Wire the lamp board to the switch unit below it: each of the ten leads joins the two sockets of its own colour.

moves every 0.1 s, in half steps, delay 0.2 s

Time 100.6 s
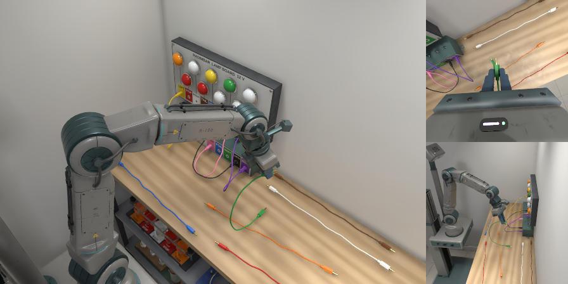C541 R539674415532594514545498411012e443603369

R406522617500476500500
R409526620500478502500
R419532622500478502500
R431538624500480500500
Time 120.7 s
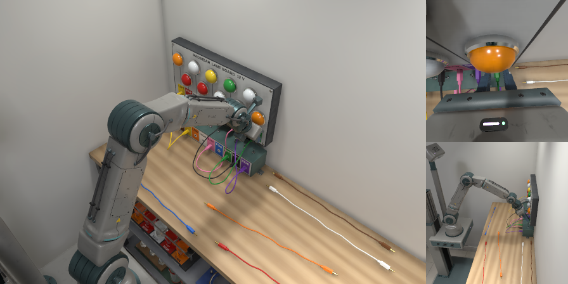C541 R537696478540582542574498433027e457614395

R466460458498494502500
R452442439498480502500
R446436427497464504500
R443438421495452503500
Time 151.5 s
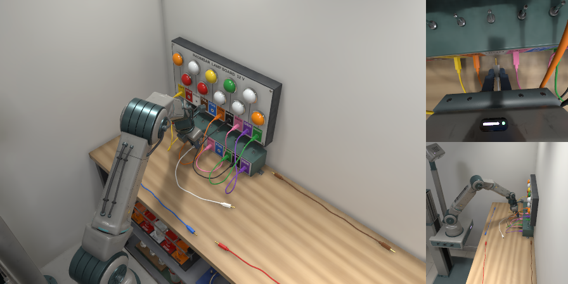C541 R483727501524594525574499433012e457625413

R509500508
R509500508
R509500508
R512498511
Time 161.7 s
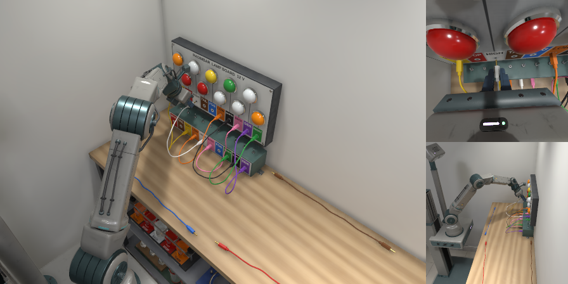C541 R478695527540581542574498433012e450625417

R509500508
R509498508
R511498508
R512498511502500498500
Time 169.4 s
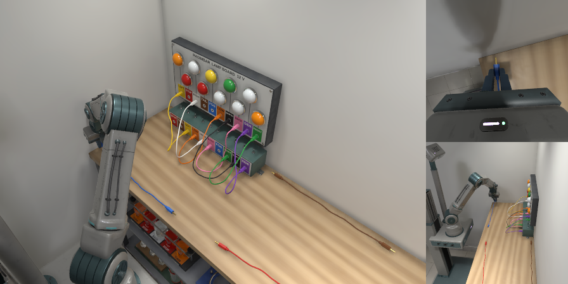C541 R389724497481594528579499561012e444624417

R532496417500520500500
R552496401498526500500
R566494391498532500500
R574492393498536500500
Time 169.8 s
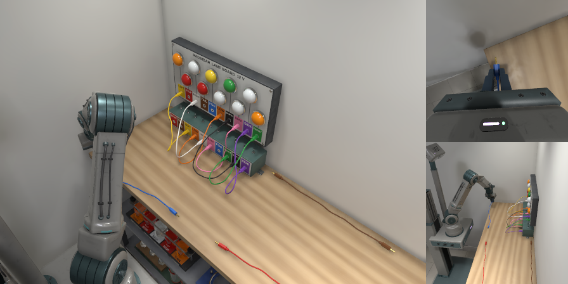C541 R391723485484594530586499551012e439618410

R581488396500536500500
R588486402500538500500
R597480410498538500500
R602476421498538500500
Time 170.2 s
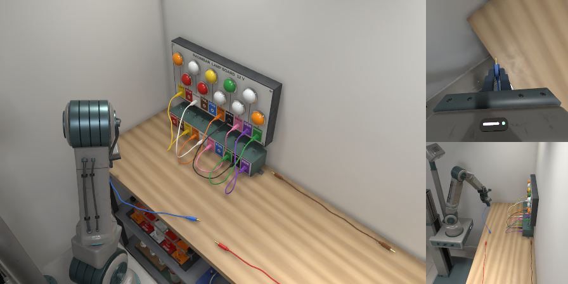C541 R404722467490594533595499531012e436606388

R611468440498540500500
R617460457498540500500
R620450484498540500500
R619446507500538500500
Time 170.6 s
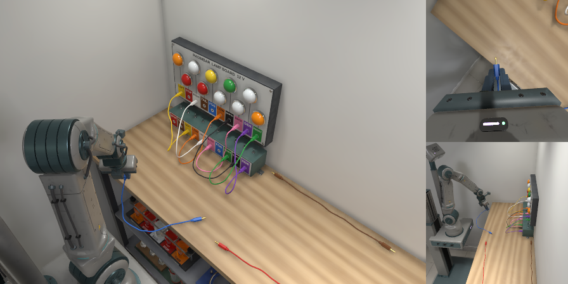C541 R427716449500594534600500501012e428601366

R616442531500538500500
R613442546500538500500
R606442559498536498500
R602446567500536498500
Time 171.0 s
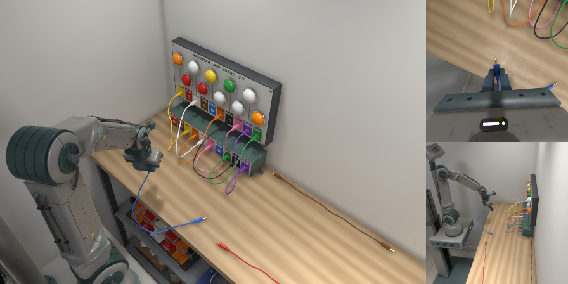C541 R450705451509594533597500474012e425601360

R597448574500534498500
R594452579500532500500
R592456585500528500500
R592464585500526498500e580526568
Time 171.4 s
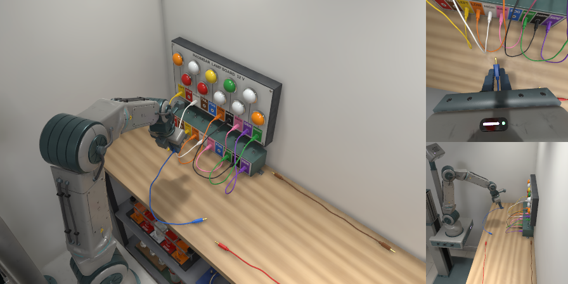C541 R469695462516594530589499454012e435602369

R588482586500524498500e577534573
R583502581502520498500
R564532567502512500500
R542558546502506500500
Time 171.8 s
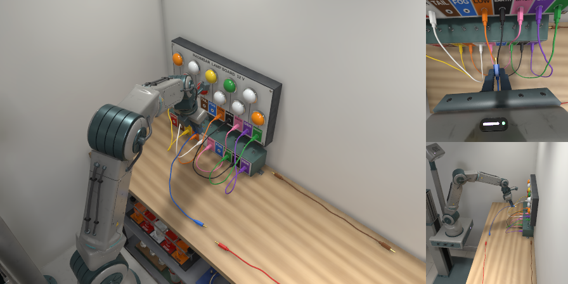C541 R490688480522594525577499436012e451607383

R518588522
R504610503500502498500
R502616492
R507608487
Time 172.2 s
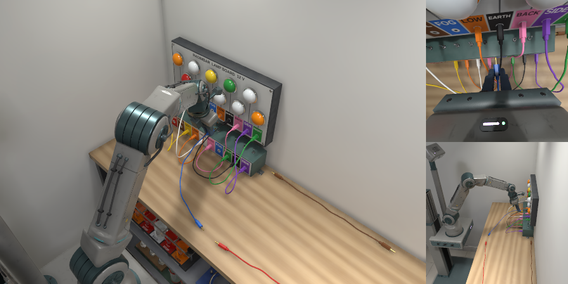C541 R497702489523594525574499433012e460614394

R511588488
R510568490
R508544493
R505528497
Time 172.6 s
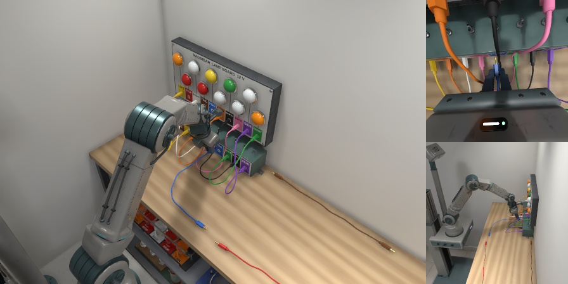C541 R499722486524594525574499433012e463619400

R502512498
R500504500
hold
hold
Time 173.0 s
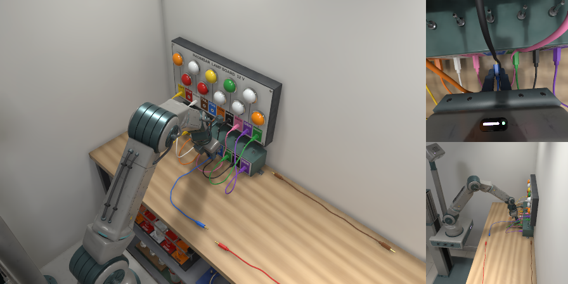C541 R500727486524594525574499433012e465621403

R502500502
R505498505
R507498508
R509500508
R509500508
R508500510
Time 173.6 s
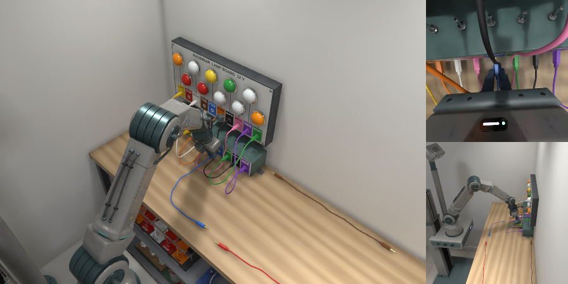C541 R500727487524594525574499433012e465621403

R508500510e514508501
R508500510e512508501
R510500510
R510500510502500498500
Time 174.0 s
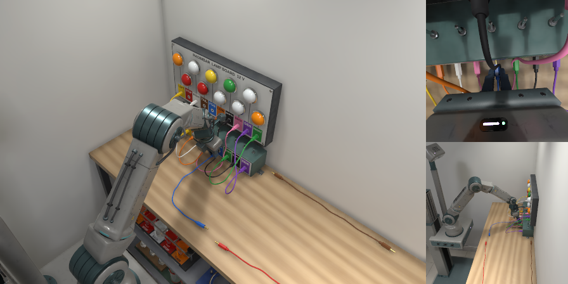C541 R502727488524594524574499433012e467623404

R512498511
R514498513505500497500
R515498515507500495500
R516498513
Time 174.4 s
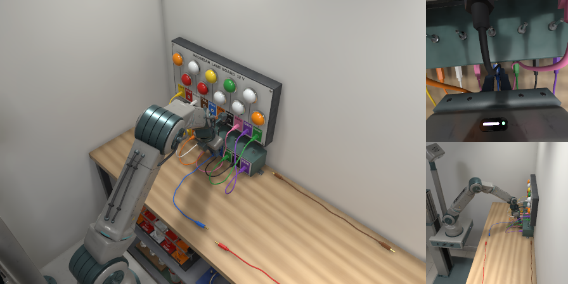C541 R503727489524594524574499433012e468624405

R517496516507500495500
R521496519508500493500
hold
R517496516
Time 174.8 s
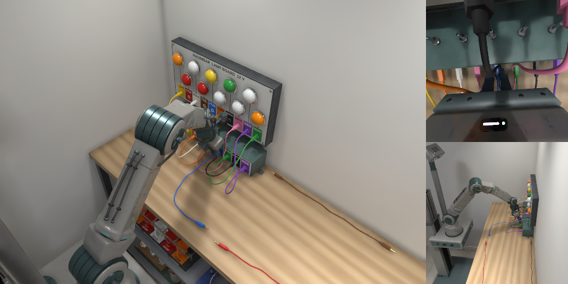C541 R503727490524594526574499433012e468624405

R514496511505500497500
R512498509
R509498506502500498500
R505498505
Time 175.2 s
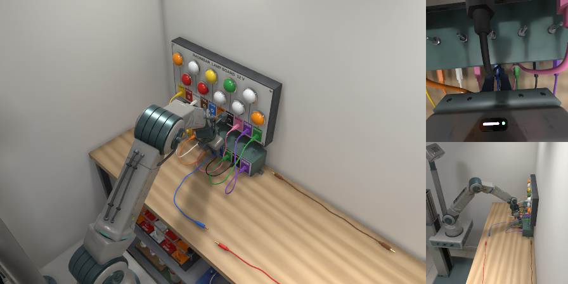C541 R503727490525593526574499433012e468624405

R504498503500500500500
R500500500498500502500
R500500498
R500500498
